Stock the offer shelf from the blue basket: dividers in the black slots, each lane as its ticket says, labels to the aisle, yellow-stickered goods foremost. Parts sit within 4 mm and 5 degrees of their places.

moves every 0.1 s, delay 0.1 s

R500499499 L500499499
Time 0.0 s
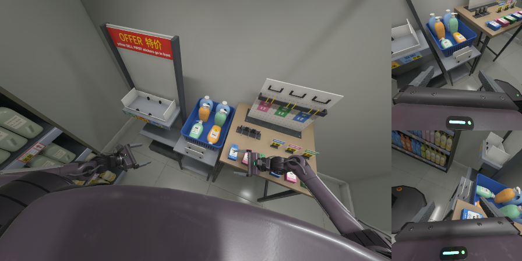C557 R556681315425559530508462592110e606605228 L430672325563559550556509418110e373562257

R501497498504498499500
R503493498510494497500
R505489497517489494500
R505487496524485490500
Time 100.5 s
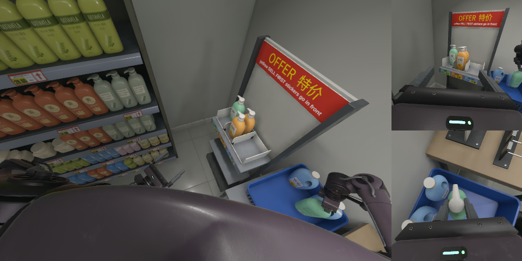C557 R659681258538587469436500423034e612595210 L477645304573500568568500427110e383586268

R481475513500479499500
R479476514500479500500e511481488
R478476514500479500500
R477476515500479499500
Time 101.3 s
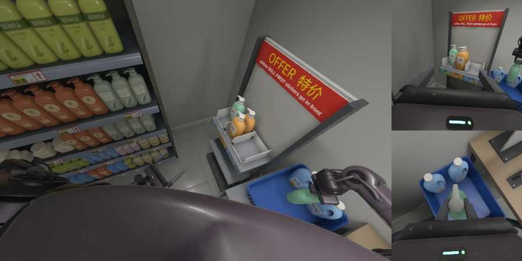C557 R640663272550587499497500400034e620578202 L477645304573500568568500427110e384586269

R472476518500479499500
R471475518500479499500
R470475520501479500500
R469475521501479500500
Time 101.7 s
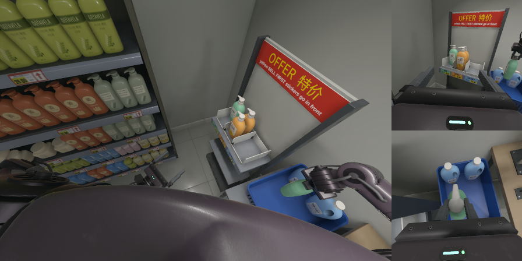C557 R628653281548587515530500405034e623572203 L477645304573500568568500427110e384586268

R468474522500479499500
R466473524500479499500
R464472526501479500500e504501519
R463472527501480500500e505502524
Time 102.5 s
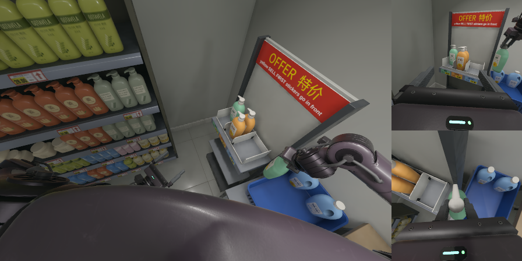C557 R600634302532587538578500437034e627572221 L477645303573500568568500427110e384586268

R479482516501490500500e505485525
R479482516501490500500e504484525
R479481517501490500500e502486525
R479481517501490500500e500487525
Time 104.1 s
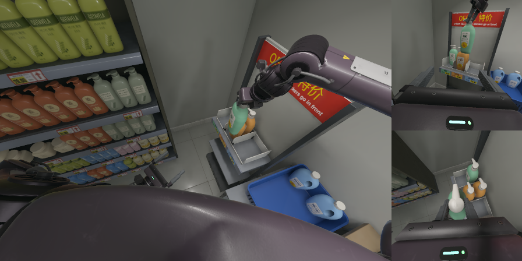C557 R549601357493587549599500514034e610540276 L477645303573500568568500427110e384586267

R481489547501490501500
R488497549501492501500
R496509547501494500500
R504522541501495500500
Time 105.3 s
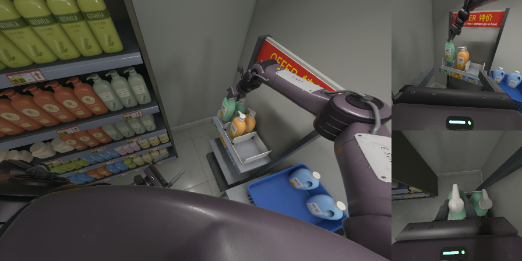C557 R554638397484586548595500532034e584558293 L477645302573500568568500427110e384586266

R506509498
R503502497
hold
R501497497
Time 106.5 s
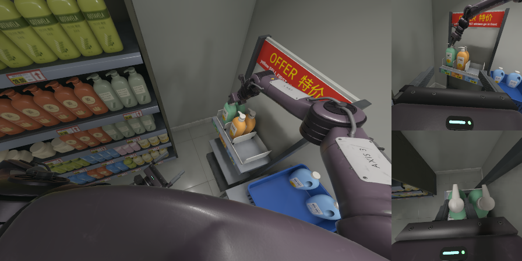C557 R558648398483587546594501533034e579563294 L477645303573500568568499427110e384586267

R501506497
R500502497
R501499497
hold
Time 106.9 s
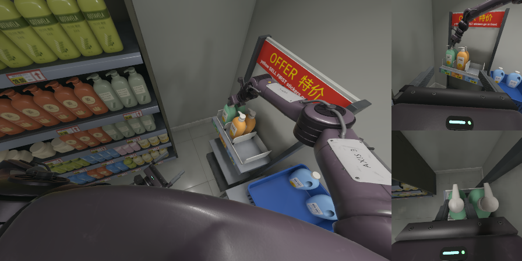C557 R558651398483587546594501533034e577565294 L477645303573500568568500427110e384586267

hold
R501500497500500500519
hold
hold
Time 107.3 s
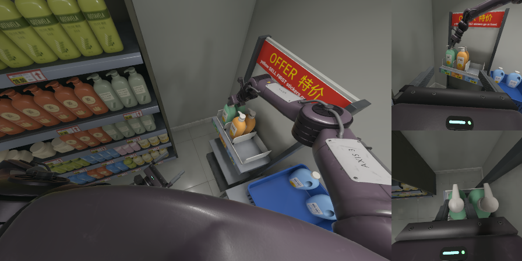C557 R558651398483587546594501533035e577565295 L477645303573500568568500427110e384586267

hold
hold
hold
R501496495
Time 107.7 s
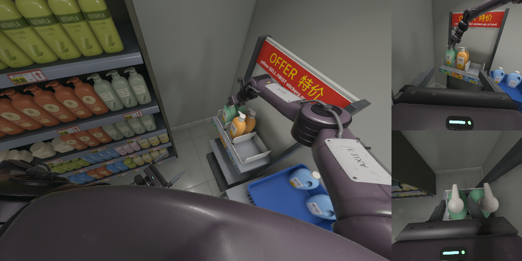C557 R558651398483587546594501533053e576565295 L478645303573500568568500427110e384586267

R502490493
R504482491
R505476488
R505475488
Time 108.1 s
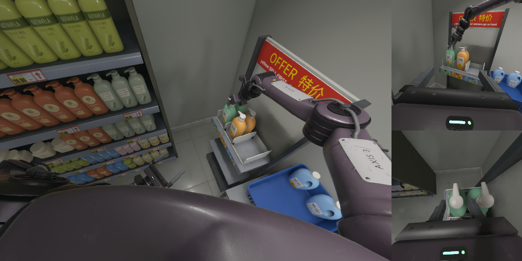C557 R559644395484587546594500533053e586561292 L478645303573500568568500427110e384586267

R504477490
R502484492
hold
hold
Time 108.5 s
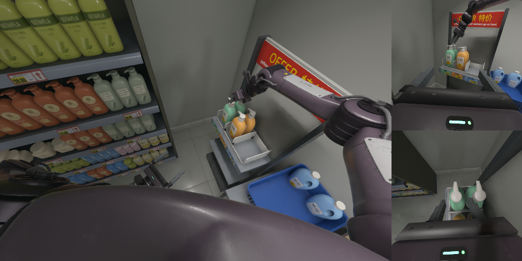C557 R560637393483587546594501533053e591557291 L477645303573500568568500427110e384586268

hold
R501499498
R502497493500502501500
R504493485500507501500
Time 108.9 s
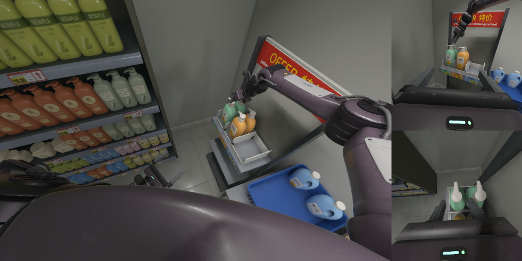C557 R560637392484587546595501532053e592557289 L478645303573500568568500427110e384586267

R507493473500511500500
R510496460500512500500e533498477
R513501449500512500506e536498472
R514506443500512500500
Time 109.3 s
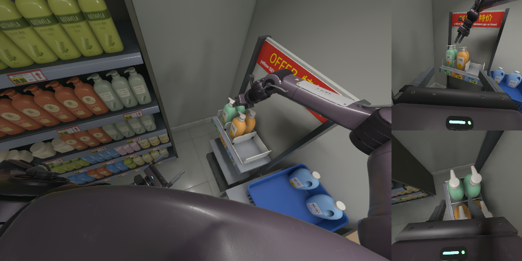C557 R564636376492587549599501514053e607556279 L477645303573500568568500427110e384586267

R515510441500512500500
R516512441500512500500
R518514442500512500500
R520516443500513500500
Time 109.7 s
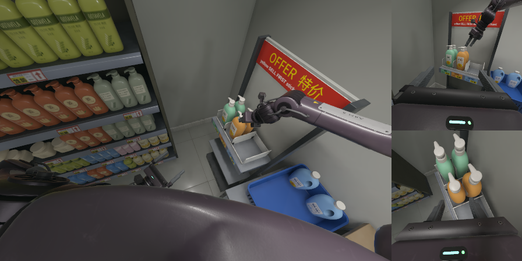C557 R571641350502587550600501495059e620558263 L477645303573500568568500427110e384586268

R522518445500513500500
R525520447499513500500
R529522449499513500500e513499464
R532523451500513500500e512497461
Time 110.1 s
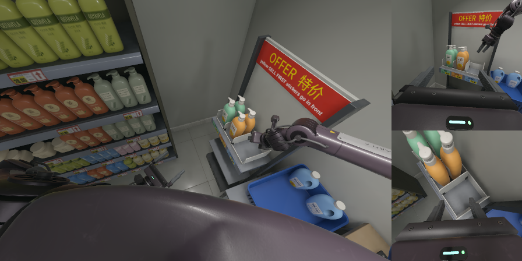C557 R582650327512587548597501475059e627560246 L477645303573500568568500427110e384586268

R536524454500512500500e509497460
R539524457500512500500
R542522460500511500500
R544521462500510499500
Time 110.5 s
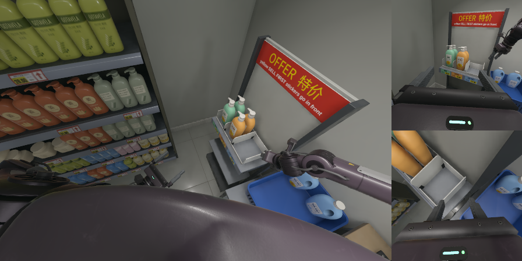C557 R599661307520587545590501457059e630557228 L477645304573500568568500427110e384586268

R546520464500509499500
R548518466500508500500
R551515467500507500500
R551513468500506500500
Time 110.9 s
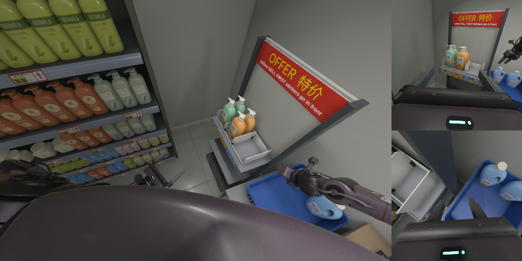C557 R621669292527587542584500446059e630553215 L477645304573500568568500427110e384586268

R551512469500505500500
R552510470500504500500
R553509470500504500500
R553508471500504499500
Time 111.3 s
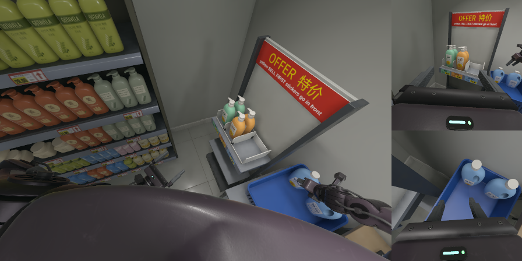C557 R645674278529587540580501440059e629550209 L477645304573500568568500427110e384586268

R552507472500503499500
R553507472500503500500
R554508472501504500500
R552508473500504500500
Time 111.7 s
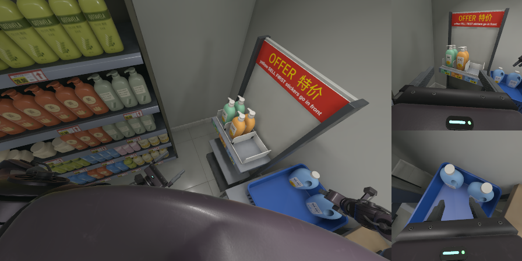C557 R669678266531587538577501436059e629550210 L477645304573500568568500427110e384586268

R547508477500504499500
R539508481500505499500
R528507487500506500500
R516506493500506500500
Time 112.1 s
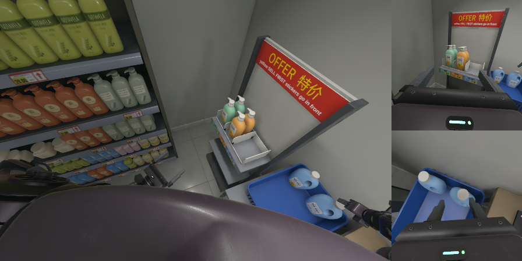C557 R687682258534587536572501430059e629556215 L477645304573500568568500427110e384586268

R507505496500504499500
R503502498500502499500
R501500498
hold
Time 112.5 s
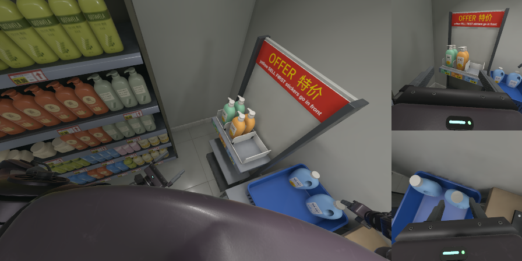C557 R690684257536587535569500428059e630558217 L477645304573500568568500427110e384586268

hold
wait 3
R498498501
R497499501
hold
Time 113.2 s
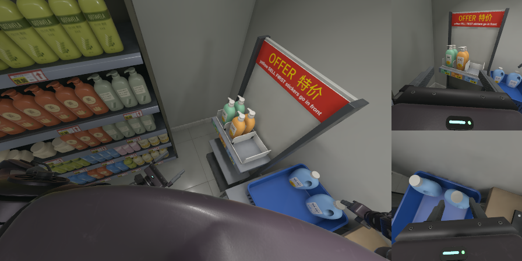C557 R689684257536587535569500428059e630558217 L477645304573500568568500427110e384586268

hold
R499500500
R501507502500501500500
R504516503
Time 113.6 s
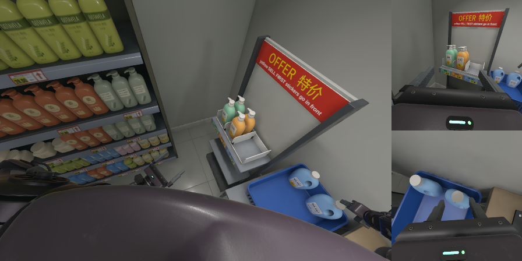C557 R689685257536587534569500427059e630560218 L477645304573500568568500427110e384586268

R505521504e496523522
R505522505500500499500
R505520507
R504519503
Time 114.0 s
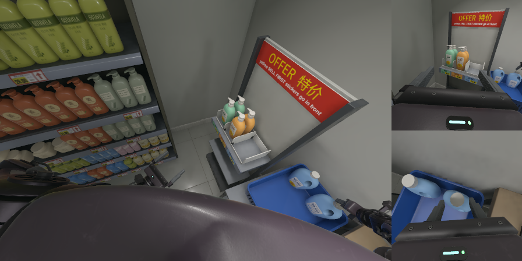C557 R692695260536587534568500427059e627571227 L477645304573500568568500427110e384586268

R503515503
R502512502
R502506501
R500501500
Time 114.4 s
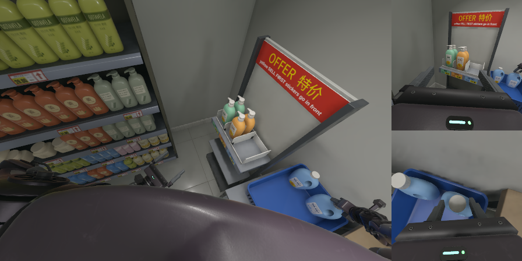C557 R694702261537587534568500427059e623580230 L477645304573500568568500427110e384586268

hold
R499499499500500500460
R499499499500500500460
R499498499500500500460
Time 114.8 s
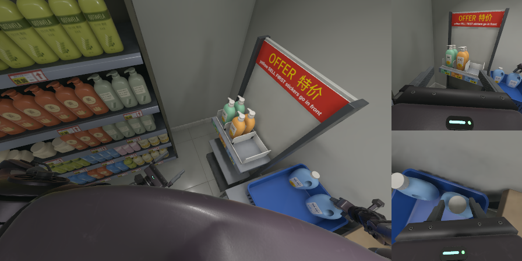C557 R694702262536587534568500427059e623581230 L477645304573500568568500427110e384586268

R499498499500500500460
R499498500500500499460
R499498500500500499490
R499498499500500500490
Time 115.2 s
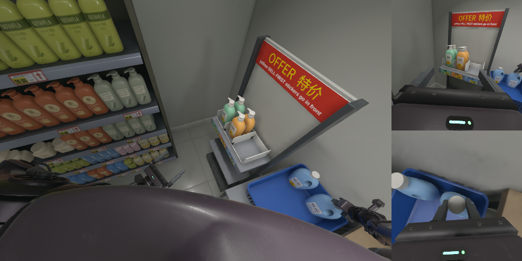C557 R693702262537587534568500427041e623580230 L477645304573500568568500427110e384586268

R499498499500500500490
hold
hold
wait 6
R494489500
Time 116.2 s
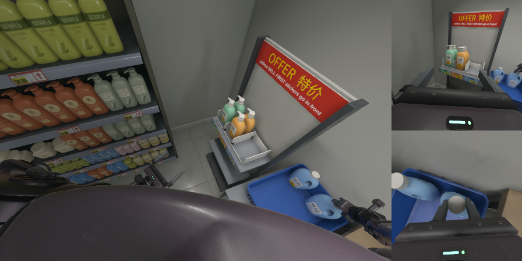C557 R694702261536587534568500427041e623580230 L477645304573500568568500427110e383586268

R488479500
R479467502
R466459502
R455460504
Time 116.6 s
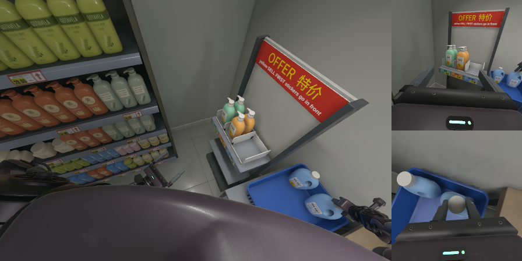C557 R685694261537587532568498427041e628562222 L476645303573500568568500427110e382586268

R452464507
R451467509502499500500
R453468510
R454468511
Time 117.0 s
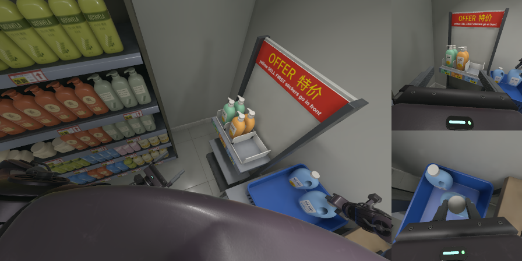C557 R665680265536587532569498427041e628550209 L477645304573500568568500427110e383586268

R453468512
R452468513502499500500
R452468515e495493485
R454468516e496497489
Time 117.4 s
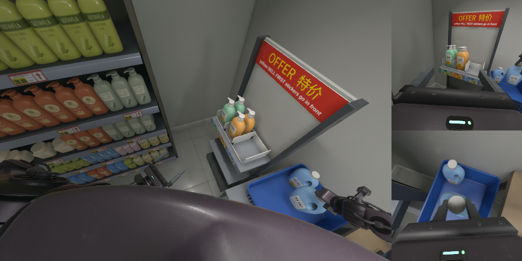C557 R645668269536587533569498428041e626544201 L477645304573500568568500427110e383586268

R455467518e498498494
R457466520e498500495
R459465523503499500500
R461464526
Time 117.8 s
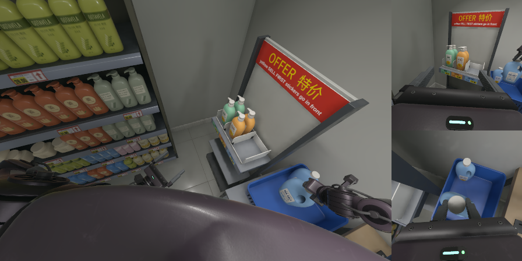C557 R626655277536587533570498428041e626544199 L477645304573500568568500427110e383586268

R462463528
R465462532
R467462534
R470462535502499500500
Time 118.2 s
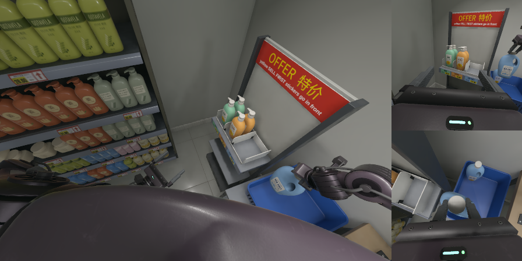C557 R611640290536587533570499429041e630550214 L477645304573500568568500427110e384586268

R473463534
R480469528
R485477521e498492535
R488481516e497479532
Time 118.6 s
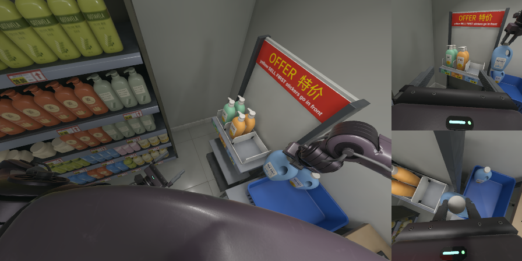C557 R601627303535587534571499429041e630551233 L477645303573500568568500427110e384586267

R490480515e495475528
R489476521e492473530
R484469531502499499500e487469537
R481464540e481464540
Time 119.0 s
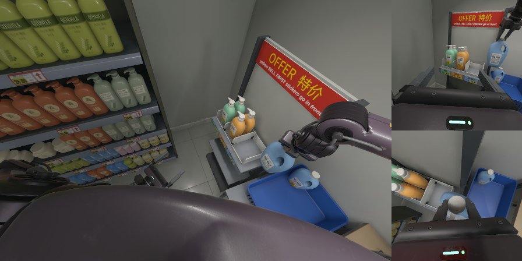C557 R597620312535587534571499429041e626539248 L477645303573500568568500427110e383586268

R479464543e476460538
R481471541502498499500e474462532
R485483538502497499500e474471528
R492500532e480488524
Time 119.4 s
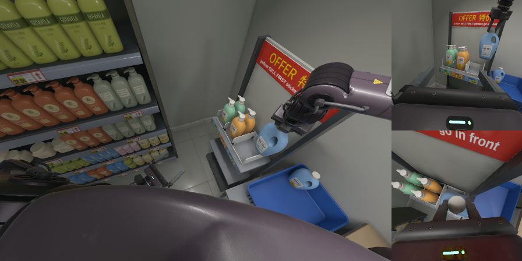C557 R589608333535587536573499431041e616524262 L477645303573500568568500427110e384586267

R500518524502498500500e489506519
R507534517501498500500e497521515
R512543510e500526512
R513542506500499500500e500523509
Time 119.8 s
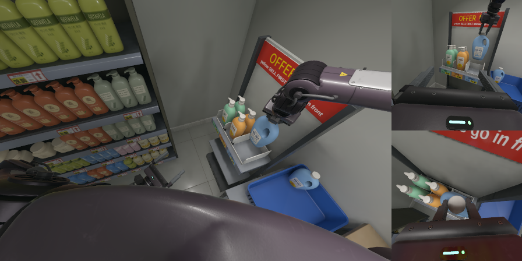C557 R590620342534586537574500433041e614530269 L477645303573500568568500427110e384586267

R511535503
R507525500e502521504
R504514499e503518501
R503506498
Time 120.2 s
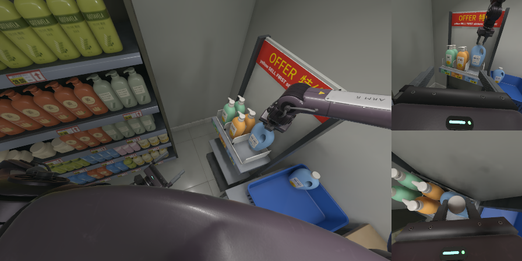C557 R594636344534587537574500433041e614539270 L477645303573500568568500427110e384586267

R501501498
hold
hold
hold
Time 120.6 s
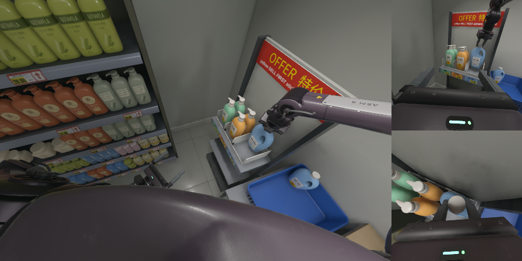C557 R595638344533587537574500433041e615540270 L477645303573500568568500427110e384586267

hold
hold
R500496497
hold
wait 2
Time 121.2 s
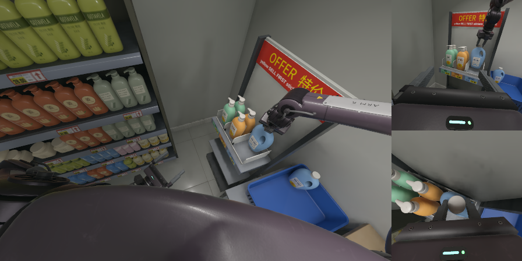C557 R596639344533587537574500433041e615540269 L477645303573500568568500427110e384586267

R501502497
R503509497500500500500
R504511497
R502508498
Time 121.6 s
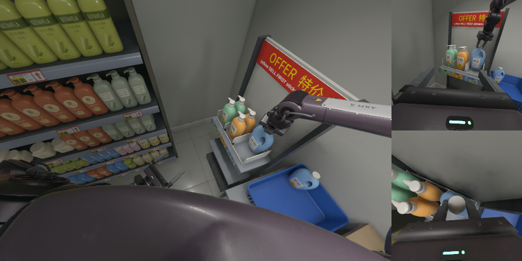C557 R597643344533587536574499433041e615542270 L477645303573500568568500427110e384586267

R500506498
R499505497
R498502498
R498499498
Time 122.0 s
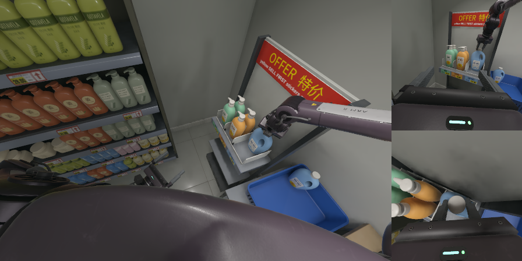C557 R598648343533587536574500433041e615544270 L477645303573500568568500427110e384586267

hold
hold
R499497499500500501500
hold
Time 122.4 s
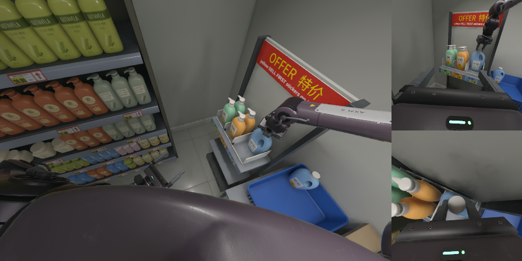C557 R598648344533587536574499433041e615544271 L477645303573500568568500427110e384586267

hold
R498495498
R498493498
R498491499
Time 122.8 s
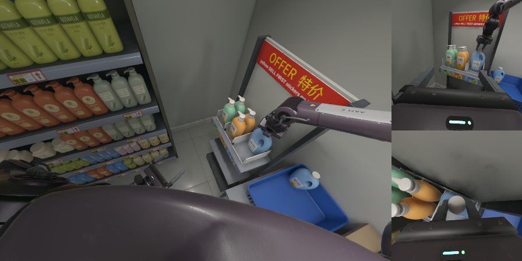C557 R597648344533587536574500433041e615544270 L477645303573500568568500427110e384586267

R498490500
hold
R498496499
R498499499
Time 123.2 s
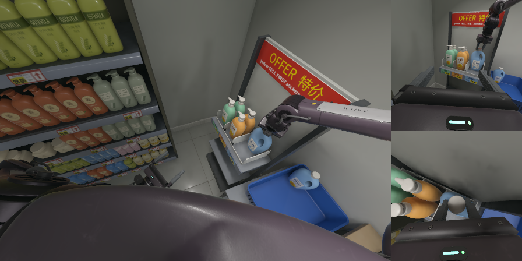C557 R597646344533587536574500433041e615544270 L477645303573500568568500427110e384586267

R498500499
R499499498
R499498498
hold
